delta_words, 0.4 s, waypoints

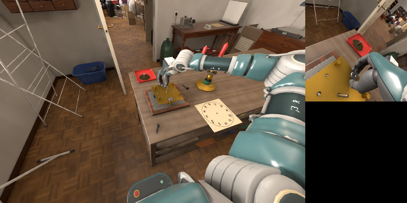R 65 425 497, 0 100 -1, -56 1 83, 22, tips 15 27 124, 24 64 126, 6 65 126, -10 40 66, -21 40 59. Base. Head -20 50. Camera 1356, 0 77 64, 100 0 0

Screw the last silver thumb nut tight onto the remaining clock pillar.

R right 1 away 1 ccw 4 close 19t501507499i499494499m500494499r500500498l500500499 B500500500
